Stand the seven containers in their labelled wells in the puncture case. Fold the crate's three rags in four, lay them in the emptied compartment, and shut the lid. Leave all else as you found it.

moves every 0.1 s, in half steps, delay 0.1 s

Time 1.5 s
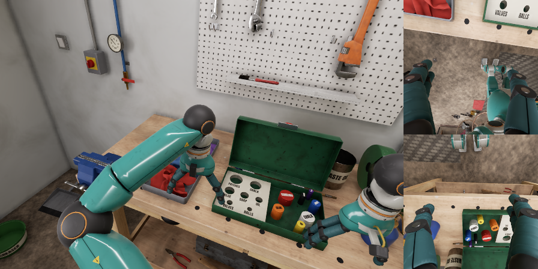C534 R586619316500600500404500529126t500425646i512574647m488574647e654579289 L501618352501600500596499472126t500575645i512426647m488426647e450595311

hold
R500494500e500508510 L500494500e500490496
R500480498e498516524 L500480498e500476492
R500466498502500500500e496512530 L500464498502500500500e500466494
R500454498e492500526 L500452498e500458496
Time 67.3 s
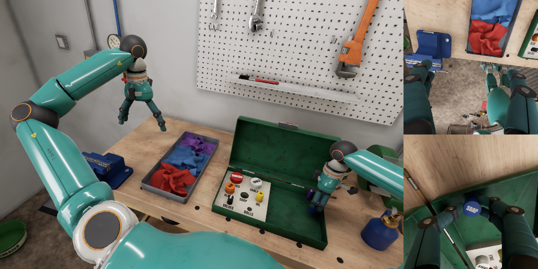C534 R612654379500600500442500418023t500480646i512520647m488521646e645596311 L453593403501600500596499472126t500575645i512426647m488426647e403569360

R500470500t500508497
R500462500
R498454500
R494448502i500494498
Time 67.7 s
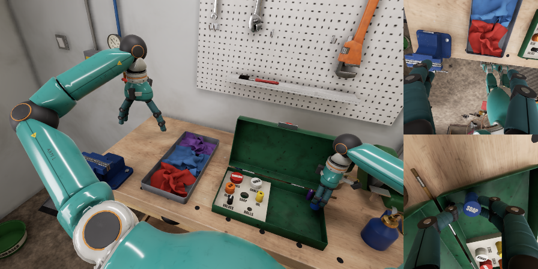C534 R612646379500600500442500418023t500480645i512520646m488521646e645594311 L453593403501600500596499472126t500575645i512426647m488426647e403569360

R480454504t500508497
R458472508
R444486512
R440496514e478496538
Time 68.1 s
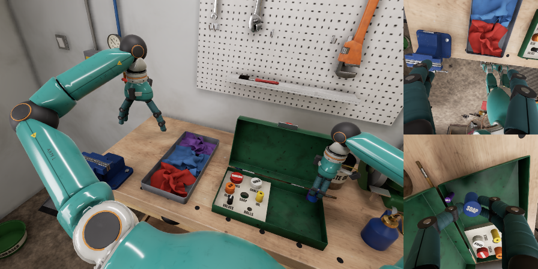C534 R605638380500600500442500418023t500481645i512520646m488521646e643591315 L453593403501600500596499472126t500575645i512426647m488426647e403569360

R438498512e476494538
R436500512e474498540
R436500512e474500538
R438500512
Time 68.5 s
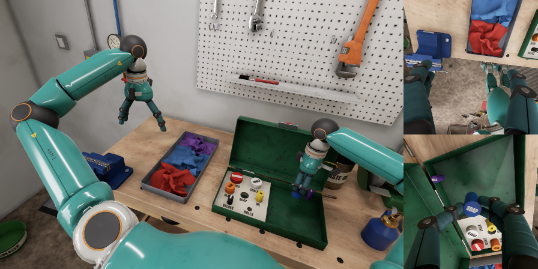C534 R591638383500600500442500418023t500481645i512520646m488521646e638591323 L453593403501600500596499472126t500575645i512426647m488426647e403569360

R438500512
R438502512500500502500
R438500512
R438498512
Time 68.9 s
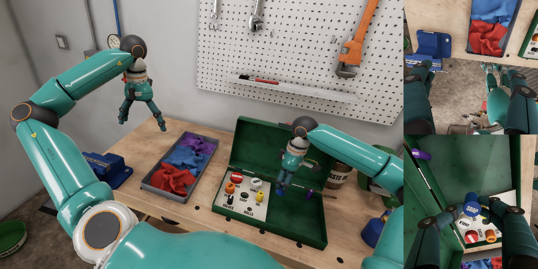C534 R577638386500600500442500418023t500481645i512520646m488521646e631591332 L453593403501600500596499472126t500575645i512426647m488426647e403569360

R438500512
R438500512e460494534
R436500512e456492534
R436500512
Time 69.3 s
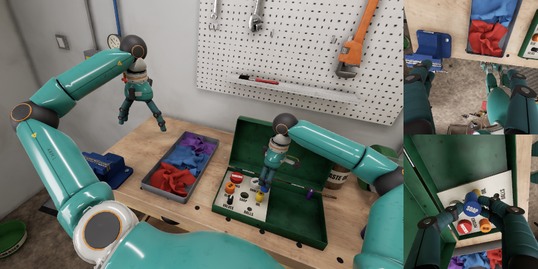C534 R564638388500600500442500418023t500481645i512520646m488521646e622591340 L453593403501600500596499472126t500575645i512426647m488426647e403569360

R440502512
R446510510
R460520508
R480532504
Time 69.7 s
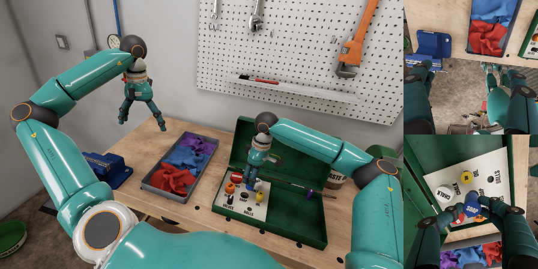C534 R551639391500600500442500418023t500481645i512520646m488521646e613591347 L453593403501600500596499472126t500575645i512426647m488426647e403569360

R496538500
R500532500
R500522500
R500514500
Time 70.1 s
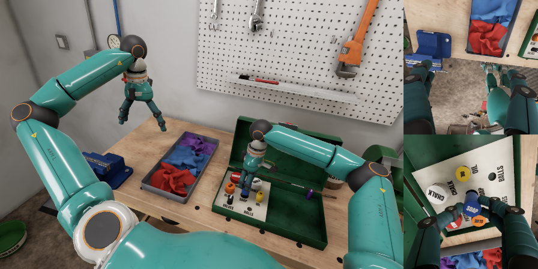C534 R549647391500600500442500418023t500481645i512520646m488521646e611595349 L454593403501600500596499472126t500575645i512426647m488426647e403569360

R500508500
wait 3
R500500500
R500502500
R500504498
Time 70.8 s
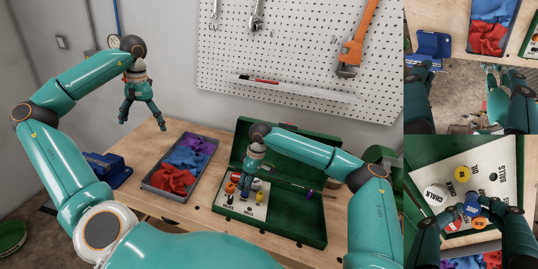C534 R549648391500600500442500418023t500481645i512520646m488521646e611596349 L453593403501600500596499472126t500575645i512426647m488426647e403569360

R500508498
R502510500
R500510500
R500508500
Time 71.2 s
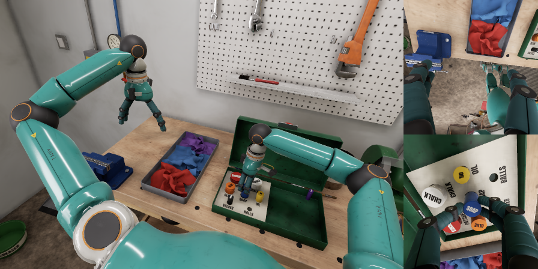C534 R549650391500600500442500418023t500481645i512520646m488521646e612597349 L453593403501600500596499472126t500575645i512426647m488426647e403569360

R500510500
R500510500
R500510500
R500510500
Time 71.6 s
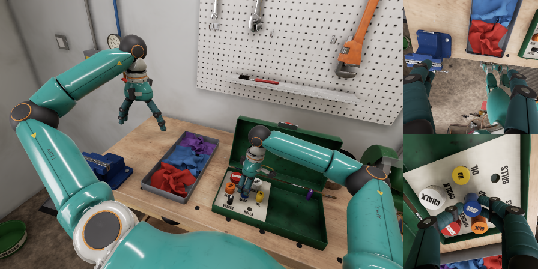C534 R549652391500600500442500418023t500481645i512520646m488521646e612599349 L453593403501600500596499472126t500575645i512426647m488426647e403569360

R500510500
R500508500e500496500
hold
R500500500
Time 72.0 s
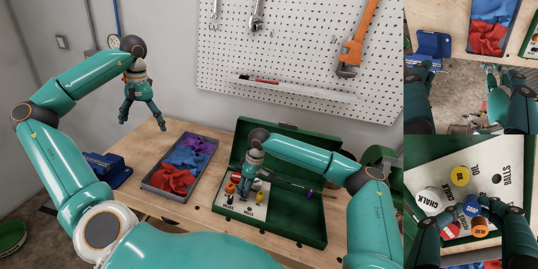C534 R549654391500600500442500418023t500481645i512520646m488521646e612599349 L453593403501600500596499472126t500575645i512426647m488426647e403569360

hold
hold
Rt500504499i500496499m500497499
Rt500501500i500499500m500499500
Rt500498500i500502500m500501500
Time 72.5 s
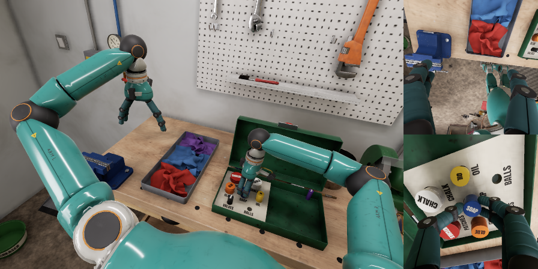C534 R549654391500600500442500418023t500480645i512520646m488521646e612599349 L453593403501600500596499472126t500575645i512426647m488426647e403569360

Rt500497500i500503500m500503500
Rt500497500i500504500m500504500
hold
Rt500497500m500501500
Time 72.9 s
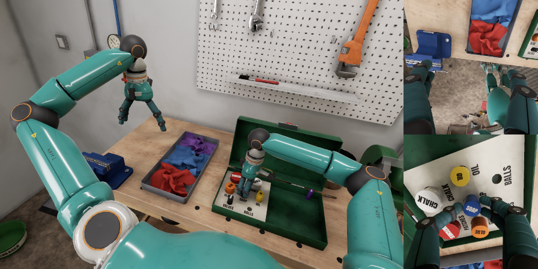C534 R549654391500600500442500418030t500477646i512523647m488524646e612599349 L453593403501600500596499472126t500575645i512426647m488426647e403569360

hold
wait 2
R500496500
R500492500
R500482500
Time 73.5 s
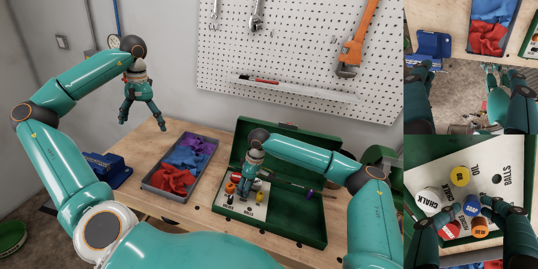C534 R549654391500600500442500418034t500474646i512525647m488525646e612599349 L453593403501600500596499472126t500575645i512426647m488426647e403569360

R500474500
R504464500
R510460500500502500500
R528468500500512500500
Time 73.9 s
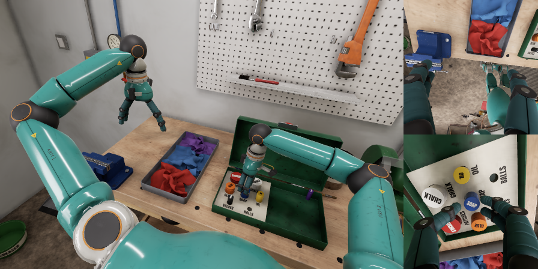C534 R550648391500600500442500418034t500474646i512525647m488525646e612596348 L453593403501600500596499472126t500575645i512426647m488426647e403569360

R546484500502522500500t500501500i500499500
R562494500502528500500m500499500
R568498500502530500500m500501500
R568500500502530500500t500504499i500497499m500497500
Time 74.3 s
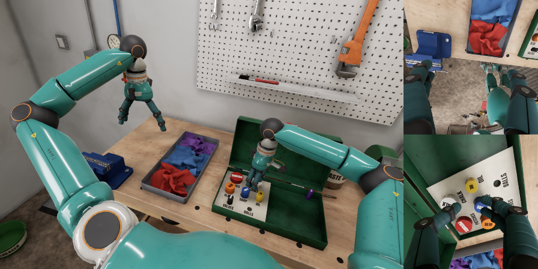C534 R559644391500600501431501428033t500475646i512524647m488525646e618594344 L453593403501600500596499472126t500575645i512426647m488426647e403569360

R568500500504530500500t500502500i500498500e542492464
R568502500504530500500t500503499i500498499m500498499
R568500500502530500500t500501500i500499500m500498500
R570500500502530500500t500503500i500498500
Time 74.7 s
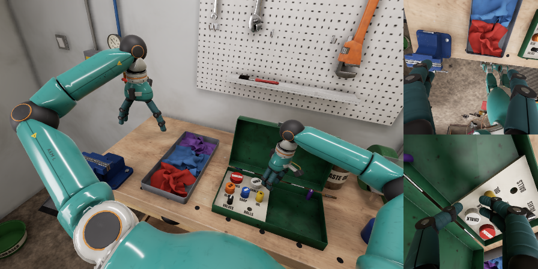C534 R574644391500600504416502445028t500477645i512522646m488523646e628593336 L453593403501600500596499472126t500575645i512426647m488426647e403569360

R570500502502530500500t500500501
R568500500502530500500t500502500m500499500
R568500500502530500500t500501500i500501500m500501500
R568500500504530500500t500500499i500499500m500499500
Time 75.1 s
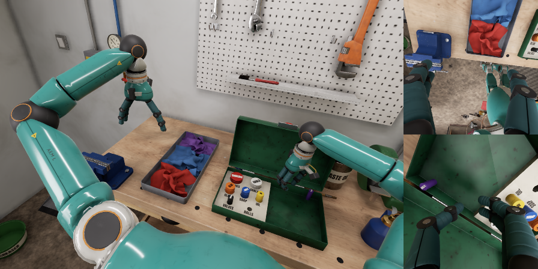C534 R590644391500600505406502466025t500479646i512520646m488521646e635593328 L453593403501600500596499472126t500575645i512426647m488426647e403569360

R568500500504530500500t500499500m500498500e522490466
R566500502502530500500t500503500i500498500
R562500502502528500500t500500501i500499500
R550510500502522500500t500503500i500498500m500498500
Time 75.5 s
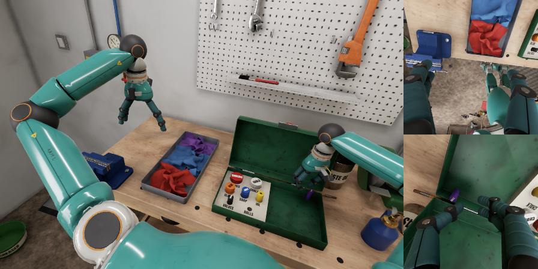C534 R605644391502600507401502489023t500480645i512520646m488520646e639592321 L453593403501600500596499472126t500575645i512426647m488426647e403569360

R538516502502516498500t500499500i500500501m500499500
R520522504500510498500
R508524504i500501500
R500520504500500500500
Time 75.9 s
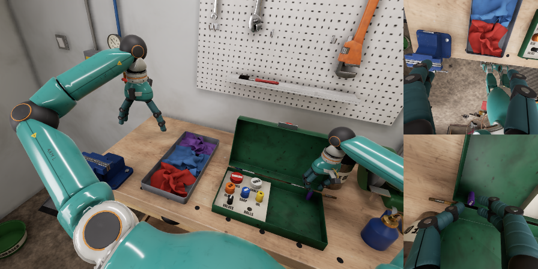C534 R613647392503600508400503502022t500480645i512519647m488519646e641593318 L453593403501600500596499472126t500575645i512426647m488426647e403569360

R500512502m500501500
R500506500
hold
hold
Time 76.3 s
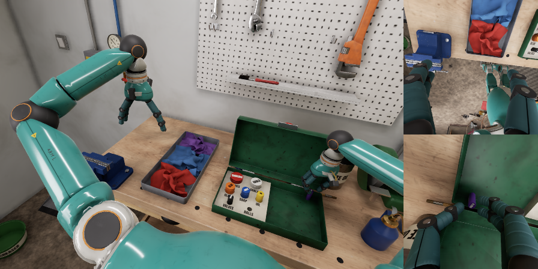C534 R614650392503600508400503502023t500480645i512520647m488519646e641595318 L453593403501600500596499472126t500575645i512426647m488426647e403569360

hold
Ri500499500m500499500
R500502500
R498504500t500502500
R498508500500502500500t500506498i500496499m500497499
R498510500t500502500i500499500m500499500
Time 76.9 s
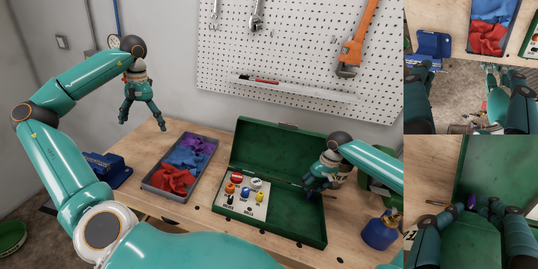C534 R613651392503600508400503503021t500481645i512519646m488519646e642595318 L453593403501600500596499472126t500575645i512426647m488426647e403569360

R500510500500502500500t500504499i500497499m500497499
R500510500t500498501i500500501m500500501
R500512498
R500510498
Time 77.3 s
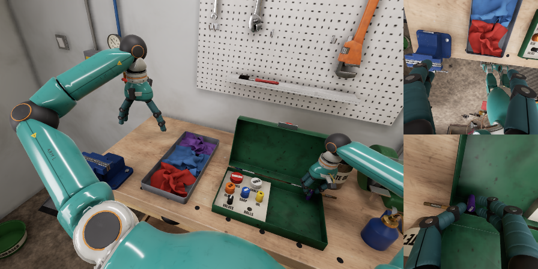C534 R613653392503600508400503504017t500483645i512517646m488517646e642596318 L453593403501600500596499472126t500575645i512426647m488426647e403569360

R500506500
hold
R500502500
hold
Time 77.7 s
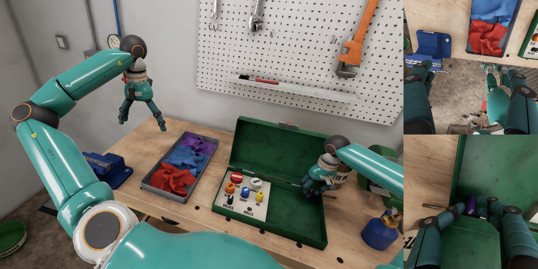C534 R613654392503600508400503504019t500482645i512517647m488518647e642597318 L453593403501600500596499472126t500575645i512426647m488426647e403569360

R500500500
hold
Rt500505500i500494500m500495500
hold
Rt500505500i500494500m500494500
Rt500505500i500494500m500494500
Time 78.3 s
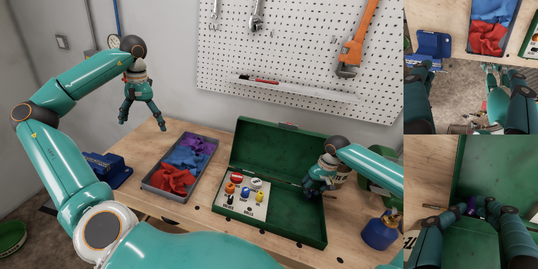C534 R613654392503600508400503504011t500485646i512513647m488514647e642597318 L453593403501600500596499472126t500575645i512426647m488426647e403569360

Rt500500499i500494500m500499500
Rt500500499i500494499m500500499
Rt500505498i500498498m500495498
Rt500508498i500497498m500492498
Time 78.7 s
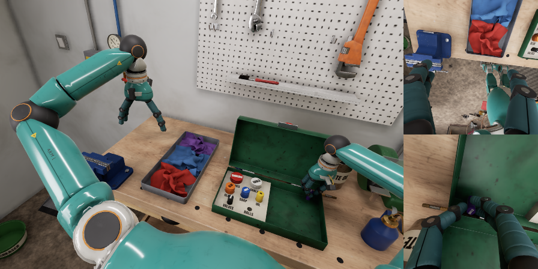C534 R613654392503600508400503504008t500485645i512506647m488514647e642597318 L453593403501600500596499472126t500575645i512426647m488426647e403569360

Rt500508497i500498498m500492497
Rt500507498m500491497
Rt500506498
hold
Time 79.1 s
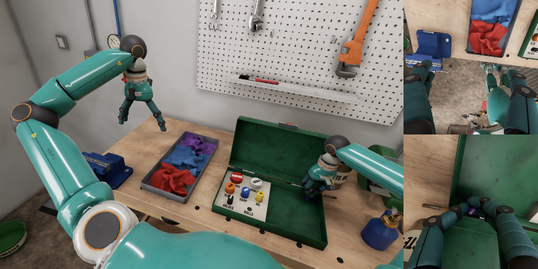C534 R613654392503600508400503504004t500488645i512504645m488514648e642597318 L453593403501600500596499472126t500575645i512426647m488426647e403569360

hold
R500498500
R500494498
R500488498
R498482496
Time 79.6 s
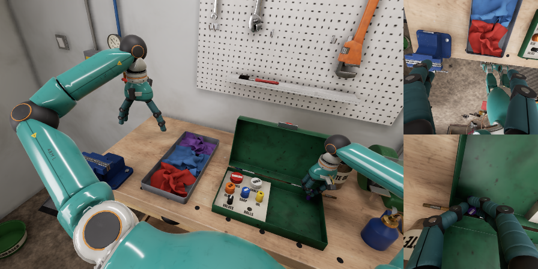C534 R613653392503600508400503504004t500488645i512504644m488514648e642596318 L453593403501600500596499472126t500575645i512426647m488426647e403569360

R494476492
R490472490
R484470486
R476472480
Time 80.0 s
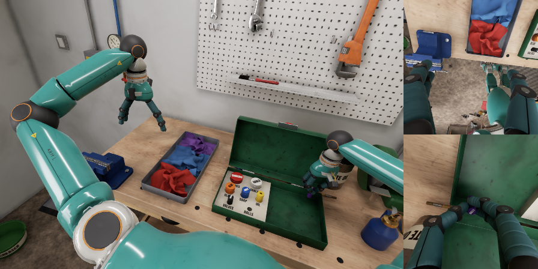C534 R612648390503600508400503504004t500488645i512504644m488514648e642594317 L453593403501600500596499472126t500575645i512426647m488426647e403569360

R464482476500502502500
R456492474e500488496
R454496474502502502500
R454498476
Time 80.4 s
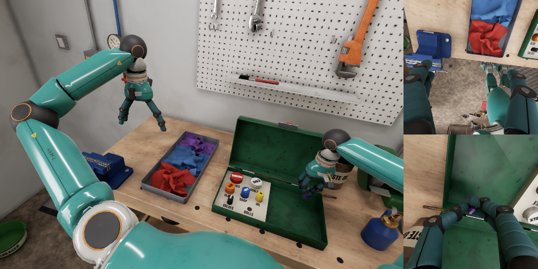C534 R603644385503600509400502505004t500488645i512504644m488514648e642592316 L453593403501600500596499472126t500575645i512426647m488426647e403569360

R454502476500502502500
R452500476500504502500
R452500476
R454500476500502502500
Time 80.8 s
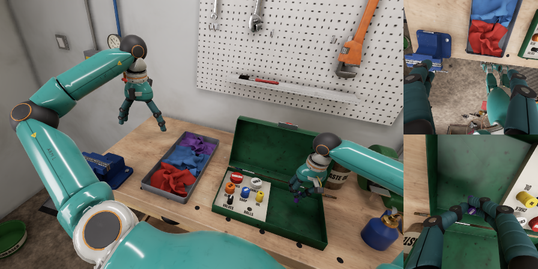C534 R593644379502600510400501507004t500488645i512504644m488514648e642591317 L453593403501600500596499472126t500575645i512426647m488426647e403569360

R454500476502502504500
R452500476502502504500
R452500478500502502500
R452500480500504502500
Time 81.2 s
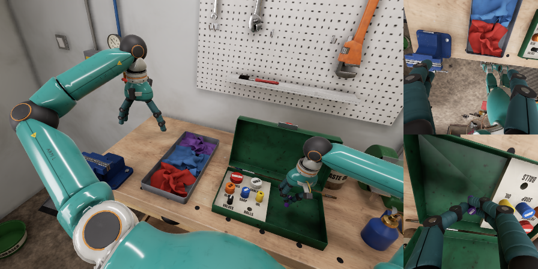C534 R582645374500599511400499509004t500488645i512504644m488514648e640591319 L453593403501600500596499472126t500575645i512426647m488426647e403569360

R450500484e482490524
R448500488502502502500e478492528
R448500492
R448500496
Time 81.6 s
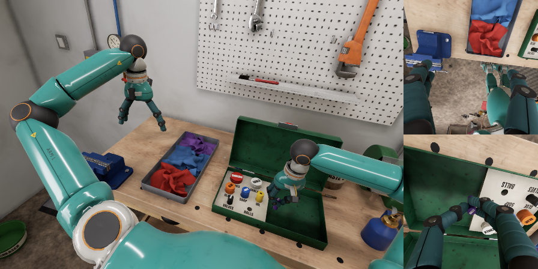C534 R571644371500599512401498511004t500488645i512504644m488514648e637590325 L453593403501600500596499472126t500575645i512426647m488426647e403569360

R448500502
R448500506
R450502508
R454502506
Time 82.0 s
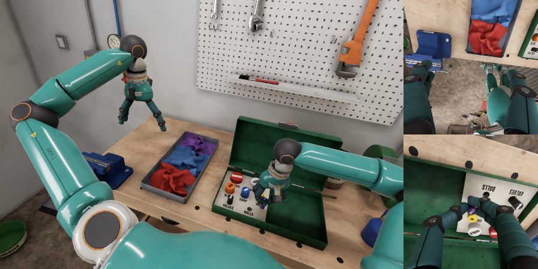C534 R559645371500599512401498511004t500488645i512504644m488514648e630591333 L453593403501600500596499472126t500575645i512426647m488426647e403569360

R462502506
R468504506
R480510504
R490514502
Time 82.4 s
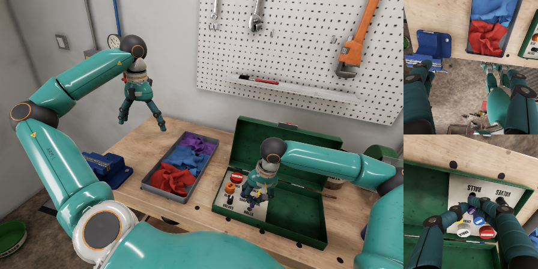C534 R551646373500599511401499511004t500488645i512504644m488514648e623591340 L453593403501600500596499472126t500575645i512426647m488426647e403569360

R498512500
R500508500t500505498m500490496
hold
hold
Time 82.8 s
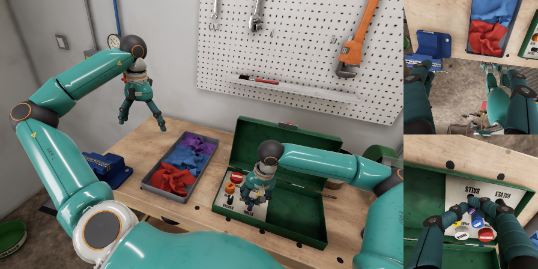C534 R551648373500599511401498511004t500488645i512504644m488514647e622593341 L453593403501600500596499472126t500575645i512426647m488426647e403569360

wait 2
R500502500
R502506500
R502508500
R500510500
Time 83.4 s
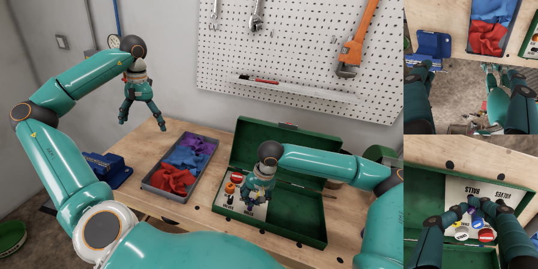C534 R551648373500599512401498511004t500488645i512504644m488514647e622593341 L453593403501600500596499472126t500575645i512426647m488426647e403569360

R500510500
R500510500
R500510500
R500510500
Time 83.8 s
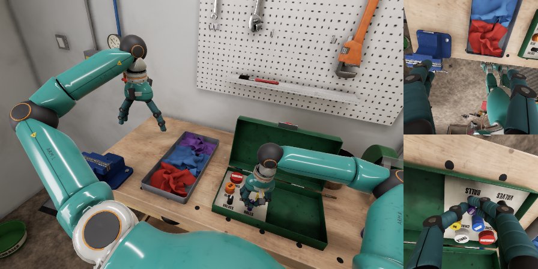C534 R551651373500599512401498511004t500488645i512504644m488514647e622594341 L453593403501600500596499472126t500575645i512426647m488426647e403569360

R500510500
R500510500
R500510498
R500508498
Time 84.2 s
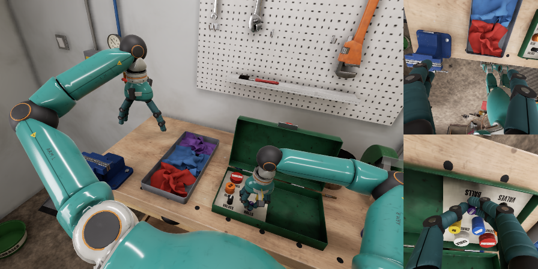C534 R551653373500599512401498511004t500488645i512504644m488514647e622596341 L453593403501600500596499472126t500575645i512426647m488426647e403569360

R500506500
hold
hold
hold
